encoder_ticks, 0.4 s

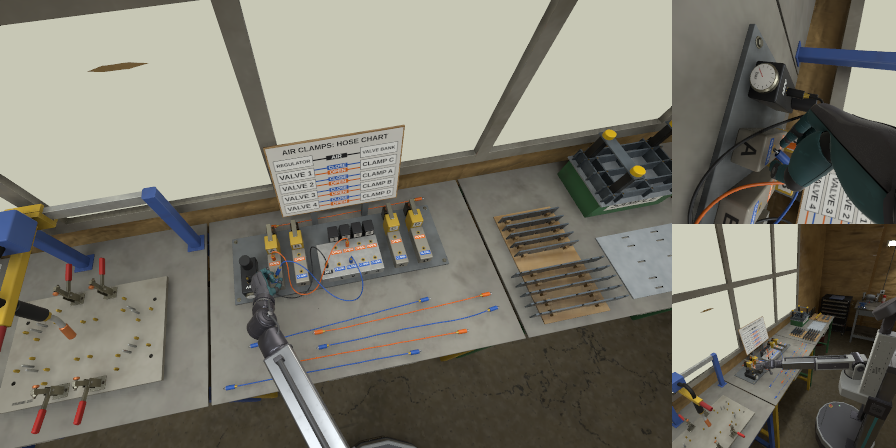R joints -23 84 259 -42 -34 -17, 907 261 72, 55 -58 -61, 71 70 -3, 8, tips 15 28 122, 15 68 123, 6 36 86, -9 32 78, -19 32 71. Torso joints 633. Base. Camera 493 103 1165, 47 -7 -88, -19 -98 -2
1783,3007,259,1573,1656,1860,8,15,28,122,15,68,123,6,36,86,-9,32,78,-19,32,71,633,0,0,2048

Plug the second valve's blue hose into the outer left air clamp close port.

1790,3017,262,1599,1652,1836,8,15,28,122,15,66,123,6,35,86,-9,31,78,-18,33,71,633,0,0,2048
